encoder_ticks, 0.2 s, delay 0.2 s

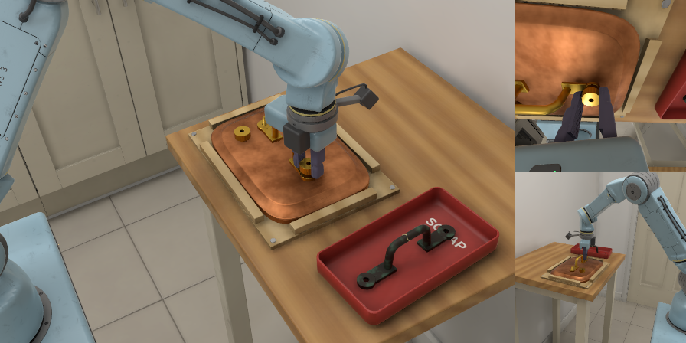R joints -17 34 -42 99 7 68 111, 557 -103 50, 0 0 -100, 28 -96 0, 24. Torso joints 374. Camera 198 -744 709, 29 69 -67, 89 -45 -8
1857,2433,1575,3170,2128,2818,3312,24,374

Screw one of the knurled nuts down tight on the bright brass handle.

1747,2488,1394,3196,2231,2871,3763,15,374
